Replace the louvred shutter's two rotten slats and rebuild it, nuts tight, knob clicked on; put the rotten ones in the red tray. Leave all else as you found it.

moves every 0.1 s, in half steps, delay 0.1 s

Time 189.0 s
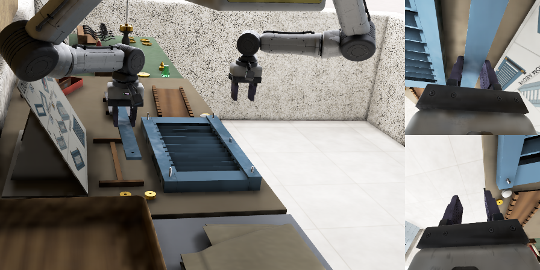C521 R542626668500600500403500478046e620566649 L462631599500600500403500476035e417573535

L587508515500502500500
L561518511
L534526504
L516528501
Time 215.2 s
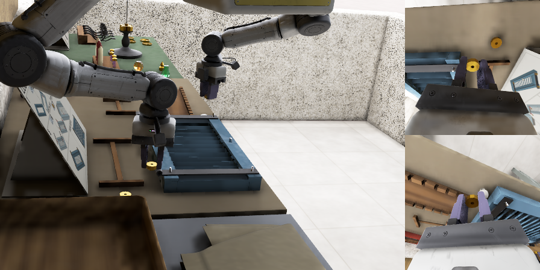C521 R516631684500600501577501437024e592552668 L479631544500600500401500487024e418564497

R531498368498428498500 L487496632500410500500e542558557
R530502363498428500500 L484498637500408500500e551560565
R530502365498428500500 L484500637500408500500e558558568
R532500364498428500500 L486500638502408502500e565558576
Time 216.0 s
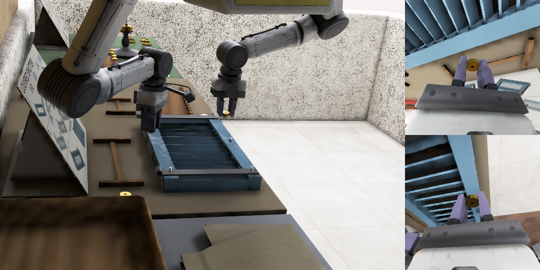C521 R528630633500600501596500527024e598556664 L474630596500600500478500402024e438584522

R529500367500430500500 L484500637500410500500e575520608
R530502365500430500500 L484498637500408500500e574510614
R530500365498428500500 L484498637502408502500e571496617
R529500367498428500500 L484500635502410502500e567482621
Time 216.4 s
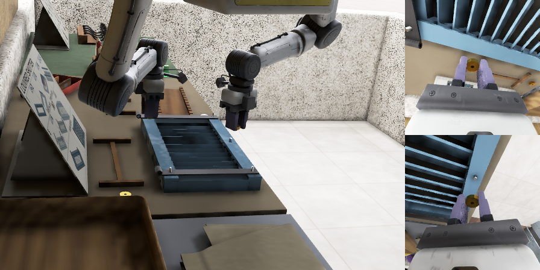C521 R534630605500600500571500570024e592563659 L471630624501600499542499409024e454589544

R529500367500430500500 L486500626502416502500e555472614
R528500375500432500500 L489502591502438502500
R526500387500436500500 L492508553502460502500
R518506418500452500500 L495522528502480502500
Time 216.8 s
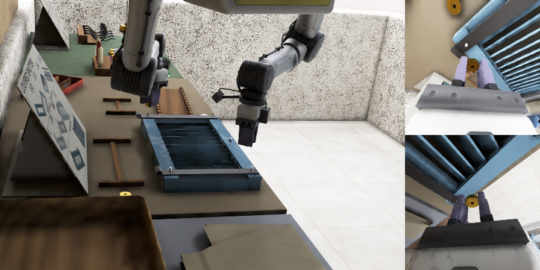C521 R540630579500600500528500596024e578573650 L468630648501600499585499447024e465584567

R512514447498472500500 L497530516
R507526475498488498500 L498522510
R502532488
R499522494500500500500
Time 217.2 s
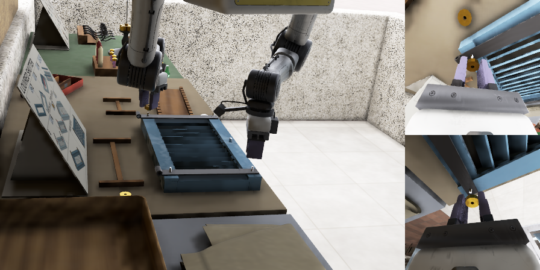C521 R543634566500600500503500600024e571579642 L468635653500600500589500454024e467582571

R500508498
hold
hold
hold
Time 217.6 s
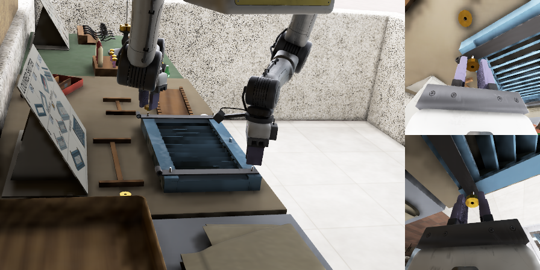C521 R543636565500600500504500600024e571579641 L468635652500600500589500454024e467582571

R500502500e511504496 L500504500
R502506502e522506494 L500506500
R502508502e524506492 L502508500
R500508500e520504492 L500508500
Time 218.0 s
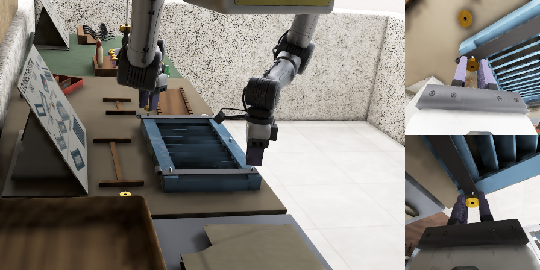C521 R543636565500600500504500600024e573580641 L468635652500600500589500454024e467583571

R500510500e514504492 L500508500
R500510500 L500510500
R500510500 L500510500
R500510502 L500510502
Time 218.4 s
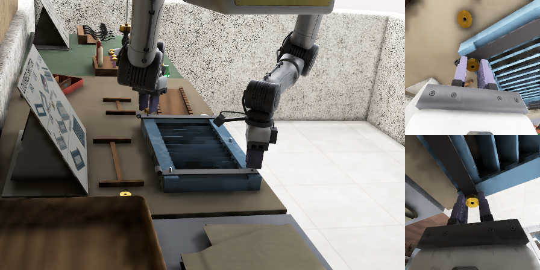C521 R543638565500600500504500600024e576580640 L468638652500600500589500454024e467582571

hold
hold
hold
hold
R500500502500548500500 L500500500500546500500
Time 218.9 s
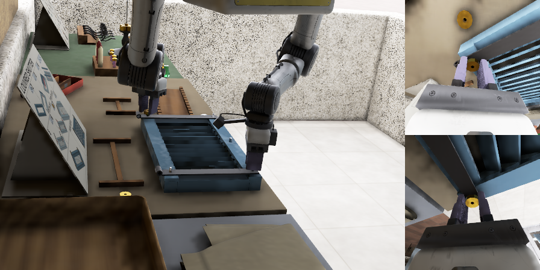C521 R543639565500600500504500600024e576580639 L467639652500600500589500454024e467582571

R500500500500594500500 L500500500500594500500
R500500500500618500500 L500500500500618500500e448488504
R500500502500620500500 L502500500500618500500
R498500502500620500500 L502500500500618500500
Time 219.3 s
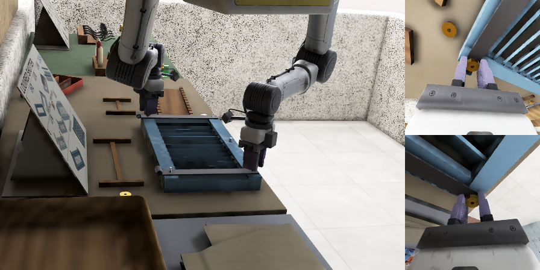C521 R543639565500600500562500578024e588583633 L467639652500600500545500411024e461581572

R500500502500618500500 L502500500500620500500
R500500502500618500500 L502500500500620500500e453480511
R500500502500618500500 L502500500500620500500
R500500502500618500500 L502500498500618500500
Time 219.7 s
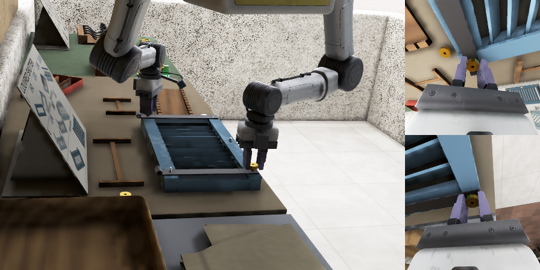C521 R543639565500600500600500505024e603584620 L467639652500600500463500407024e452578574

R500500502500618500500 L502500498500618500500
R500500502500620500500 L500500498500620500500
R500500502500620500500 L500500498500620500500
R500500502500618500500 L500500498500618502500e468474516
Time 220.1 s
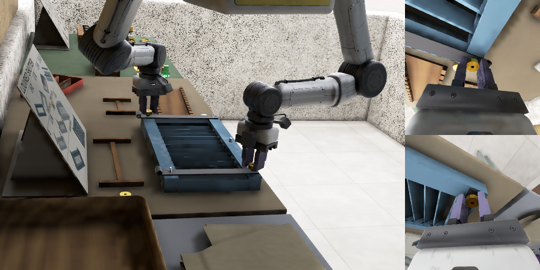C521 R543639565500600500570500429024e614584605 L467639653500600500406500466024e445573576

R500500502500618500500 L500500498500618502500
R500500502500618500500e524486419 L500500498500620500500
R500500502500618500500 L500500498500620502500
R500500502500620500500 L500500498500620502500
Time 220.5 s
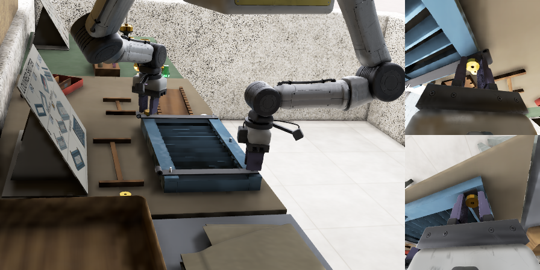C521 R543639565500600500494500400024e621581588 L468639652500600500412500548024e439568580

R500500502500620500500 L500500498500618502500
R500500502500618500500 L498500498500618502500
R500500502500618500500e494470401 L498500500500620502500
R500500502500618500500 L498500500500620500500
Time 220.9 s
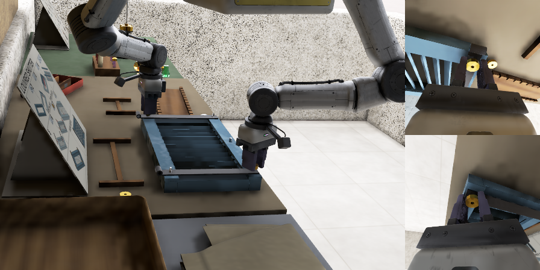C521 R543639565500600500421500439024e623576568 L468639652500600500478500597024e436563583

R500500502500620500500 L500500500500618500500e484472519
R500500502500620500500 L498500500502618502500
R500500502500618500500e456456398 L500500500502618502500
R500500502500618500500 L500500500500620500500
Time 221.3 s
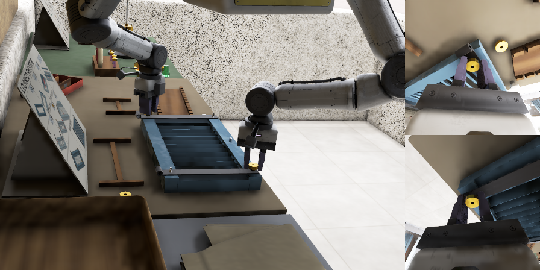C521 R543639565500600500402500519024e619569546 L468639652500600500558500581024e433558587

R500502502500610500510 L500500502500612500510
R500502502500572500509 L500500502500572500509
R500502502500528500500 L500500502500528500500
hold
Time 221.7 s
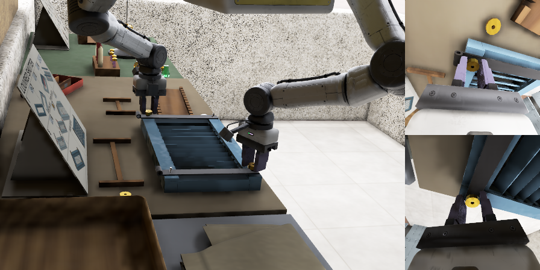C521 R544640566501600500432500573034e608560529 L467639652500600500595500531024e432554590

R496498497500500502500
L500498500500500500500
R498498500500492500500e510506510 L502498500500492500500
R498500500500452500500e533526543 L500500500500454500500
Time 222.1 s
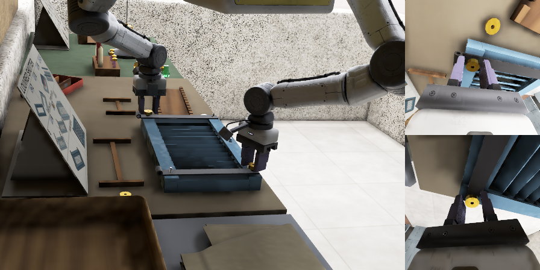C521 R544640565500600500432500573033e608559528 L467639652500600500595500531033e432554590

R498500502500410500500 L500500500500410500500
R502500502500386500500 L500500500500386500500
R500500500500382500500e551548607 L500500502500382500500
R500500500500380500500 L500502500500380500500
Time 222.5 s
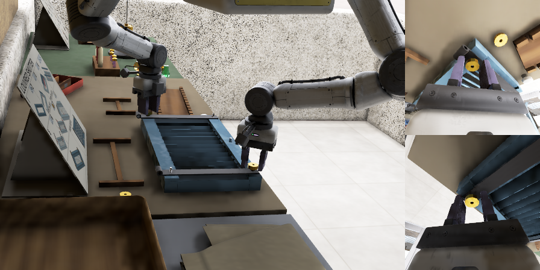C521 R543639566500600500402500519033e616566540 L467639652500600500559500581033e432557588

R500500500500382500500 L502500500500380500500e511520486
R500500500498382500500 L500500500500380500500
R500502500498382500500 L500500500500382500500
R500502502500382500500e500532608 L500500500500382500500
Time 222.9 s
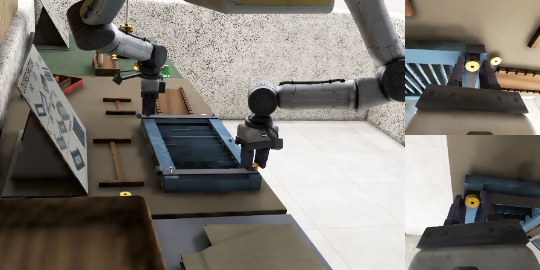C521 R543639565500600500420500439033e623574563 L467639652500600500479500598033e435562584

R500500500500382500500 L500500500500380500500
R500500500500382500500 L500500500500380500500
R498500500498382500500 L500500500500382500500
R498500500498382500500 L500502500500382500500e519522487
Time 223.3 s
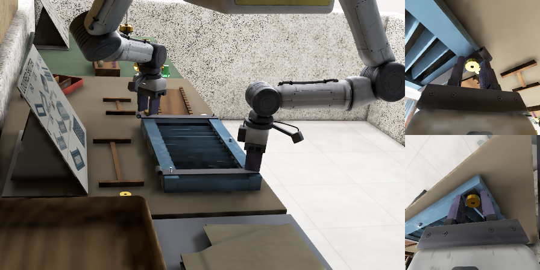C521 R543640565500600501493501400033e622580584 L467639652500600500413500548033e438567580

R498500500500382500500 L500502500500382500500
R498500500500380500500 L500500500500380500500
R500500500500382500500 L502500498500380500500
R500500500500382500500e452506582 L500500500500382500500
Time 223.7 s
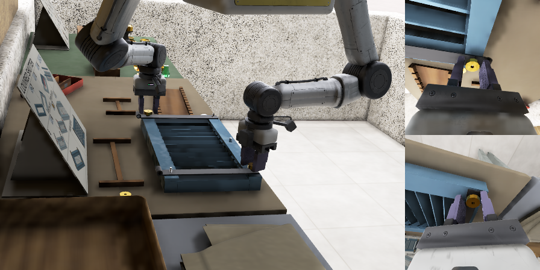C521 R543640565500600500570500429033e616583601 L467639652500600500406500467033e443572577

R500500500500382500500 L500500500500382500500
R500500502500382498500 L498500500500382500500
R500500500500382498500 L500502500500382500500e535518488
R500500498498382500500 L502500500500382500500
